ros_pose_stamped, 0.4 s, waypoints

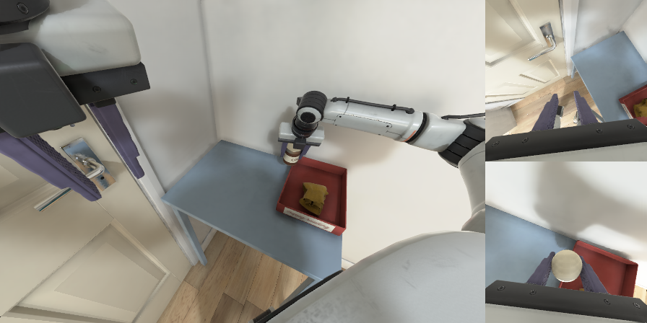R 510 -417 97, 33 -24 -91, -60 -80 -1, 57. L 341 54 350, 29 10 -95, 34 -94 0, 40. Base. Head -25 42. Camera 146 -36 501, 67 -31 -67, -42 -91 0
right_pose: {position: {x: 0.5101, y: -0.4172, z: 0.0969}, orientation: {x: 0.927, y: -0.311, z: 0.200, w: 0.064}}
right_gripper: {position: 0.0565}
left_pose: {position: {x: 0.3409, y: 0.0541, z: 0.3496}, orientation: {x: -0.973, y: -0.171, z: -0.154, w: 0.025}}
left_gripper: {position: 0.0403}
base: {forward: 0.0000, left: 0.0000, turn_left: 0.000}
head: {pan: -0.437, tilt: 0.732}

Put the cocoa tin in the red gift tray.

right_pose: {position: {x: 0.4336, y: -0.5038, z: 0.0948}, orientation: {x: 0.884, y: -0.419, z: 0.186, w: 0.091}}
right_gripper: {position: 0.0451}
left_pose: {position: {x: 0.3408, y: 0.0542, z: 0.3496}, orientation: {x: -0.973, y: -0.171, z: -0.155, w: 0.025}}
base: {forward: -0.0003, left: 0.0000, turn_left: 0.000}
